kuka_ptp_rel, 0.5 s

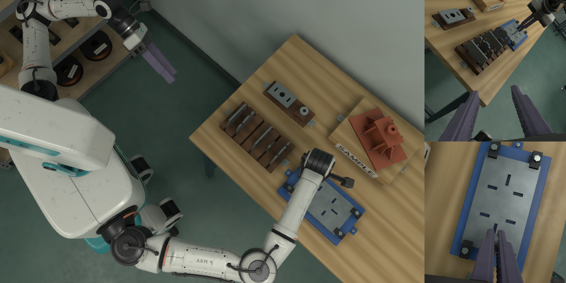R joints 95 50 -89 75 -102 95 97, 572 -407 86, 11 -20 -97, -95 -30 -5, 5. L joints 71 70 -49 123 119 -64 31, 400 121 226, 19 -78 -60, -42 -62 66, 53. Torso joints 347. Base. Camera 225 -338 1155, 16 22 -96, 81 -59 0

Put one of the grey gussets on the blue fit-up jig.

R: PTP_REL {A1 -1.44, A2 -3.78, A3 -1.37, A4 -8.24, A5 -1.48, A6 0.56, A7 1.71}
R: GRIP(0.0)
